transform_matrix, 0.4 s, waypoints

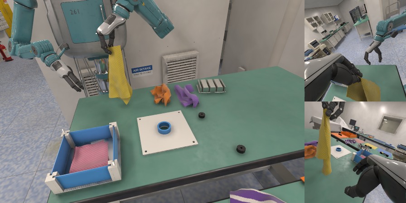R 368 -64 144, -4 43 -90, 96 28 8, 52, tips 15 13 124, 21 80 125, 4 80 125. L 386 101 292, -19 -15 -97, -63 78 0, 0, tips 13 -42 125, 25 -46 124, 2 -49 126. Base. Camera 1102 175 503, -81 10 -57, 18 98 -8
right matrix: -0.286 0.957 -0.045 0.368 0.860 0.277 0.429 -0.064 0.423 0.084 -0.902 0.144; gripper: 0.052; thumb: 0.015 0.013 0.124; index: 0.021 0.080 0.125; middle: 0.004 0.080 0.125
left matrix: -0.754 -0.629 -0.188 0.386 -0.611 0.777 -0.152 0.101 0.242 0.000 -0.970 0.292; gripper: 0.000; thumb: 0.013 -0.042 0.125; index: 0.025 -0.046 0.124; middle: 0.002 -0.049 0.126
base: 0.000 0.000 0.000

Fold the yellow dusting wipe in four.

right index: 0.021 0.081 0.125
left matrix: -0.883 -0.430 -0.189 0.386 -0.419 0.903 -0.097 0.101 0.213 -0.006 -0.977 0.292; thumb: 0.018 -0.061 0.117; index: 0.020 -0.036 0.120; middle: 0.004 -0.040 0.122
